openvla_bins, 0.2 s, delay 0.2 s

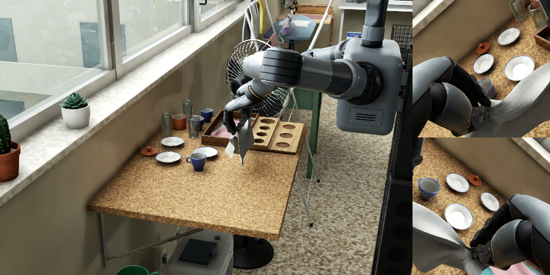R 148 -89 1822, 0 94 34, -98 -7 19, 0, tips 15 41 124, 24 52 125, 6 52 125, -13 48 121. L 105 -31 1684, 1 90 43, 94 14 -32, 0, tips 17 -45 120, 24 -57 124, 6 -55 124, -13 -52 121. Base. Camera 794, 0 -92 -39

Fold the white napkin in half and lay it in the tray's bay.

128 128 128 128 128 128 0 128 128 128 128 128 128 128 128 128 128 128 128 128 128 128 128 128 128 0 128 128 128 128 128 128 128 128 128 128 128 128 128 128 128
